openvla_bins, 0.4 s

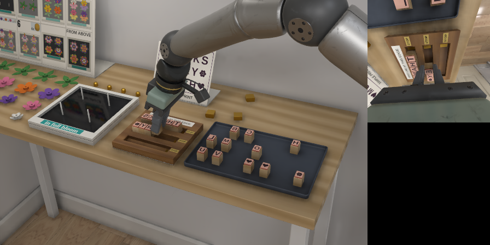R -61 5 1196, -22 74 64, -46 50 -73, 21. Base. Camera 705, -4 -84 -55

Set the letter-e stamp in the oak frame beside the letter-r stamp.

128 133 132 128 128 128 0 128 128 128
